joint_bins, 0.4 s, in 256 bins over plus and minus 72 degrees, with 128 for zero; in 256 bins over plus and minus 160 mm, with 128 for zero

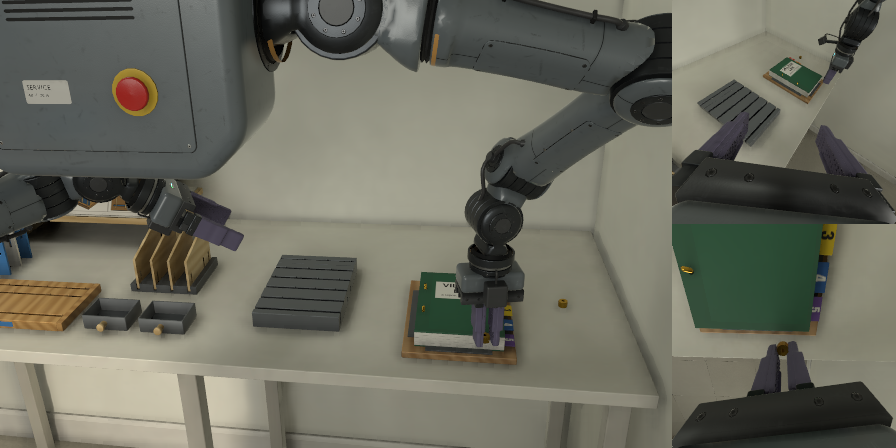R joints -8 82 -38 116 -50 -26 -84, 232 -427 60, 0 0 -100, 22 -98 0, 15. L joints -38 18 -22 144 -39 -44 -171, 224 -17 238, 39 -73 -56, -88 -47 0, 94. Torso joints 525. Base. Camera -711 -369 673, 90 17 -41, 17 -98 -4

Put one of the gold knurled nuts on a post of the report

136 124 129 132 115 125 107 27 128 128 128 128 128 128 128 255 128 128 128 128
